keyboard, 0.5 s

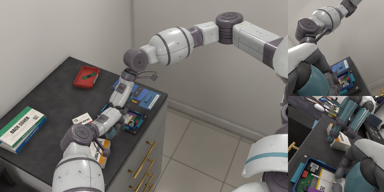R -92 996 807, -5 100 -7, -59 -9 -80, 4, tips 24 41 133, 27 75 136, 9 54 92. L -87 946 710, 28 89 35, -39 44 -81, 0, tips 30 -55 100, 26 -60 154, 8 -54 93. Base. Camera 1911, 0 73 68, 100 0 0

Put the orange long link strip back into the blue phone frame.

R> d11 r21 w35 i1 thumb 0 0 1
